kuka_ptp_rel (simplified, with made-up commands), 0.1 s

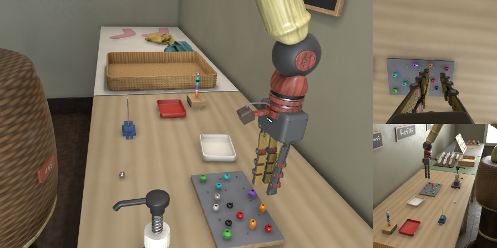R joints -7 43 29 79 -1 30 -13, 648 70 117, -1 -1 -100, 34 -94 1, 26. Torso joints 411. Camera 471 -476 531, -1 88 -47, 100 4 5

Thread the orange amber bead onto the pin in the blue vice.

PTP_REL {A1 -0.17, A2 1.45, A3 0.03, A4 -1.03, A5 -0.19, A6 -0.29, A7 -0.86}
